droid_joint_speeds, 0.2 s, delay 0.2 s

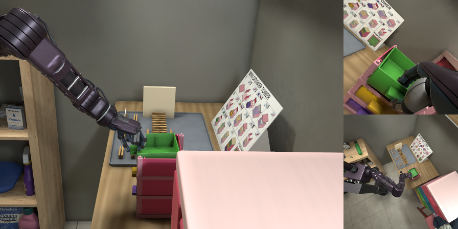R joints 56 122 -108 125 0 -41 120, 203 -544 977, 11 -15 -98, 59 -79 19, 17, tips 11 23 105, 20 52 105, 6 53 105, -8 36 47, -18 35 43. Torso joints 752. Base. Camera -547 -1140 1525, 77 48 -42, 55 -83 5

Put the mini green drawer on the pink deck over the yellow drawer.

[0.04, -0.04, -0.06, -0.04, -0.05, 0.00, 0.04, 0.97, 0.000, 0.000, 0.000, 0.000, 0.000, 0.000, 0.000, 0.000, 0.000, 0.000, 0.000, 0.000, 0.000, 0.000, 0.000, 0.000, 0.000, 0.000, 0.00]
